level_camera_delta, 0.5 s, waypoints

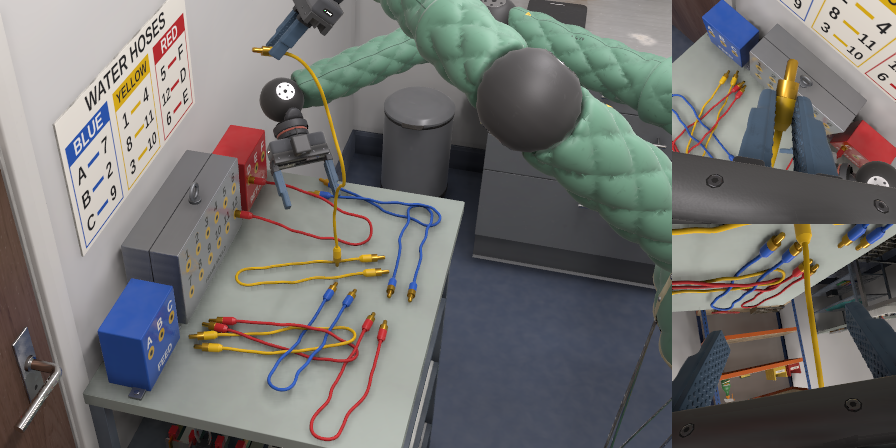R -40 1094 1427, 29 57 -77, 93 0 36, 90. L -91 725 1340, -64 75 -17, -26 0 97, 14. Base. Camera 1238, 0 63 78, 100 -1 0

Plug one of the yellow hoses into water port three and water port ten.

R501502501500500500500 L500500500500500500486 B500500500
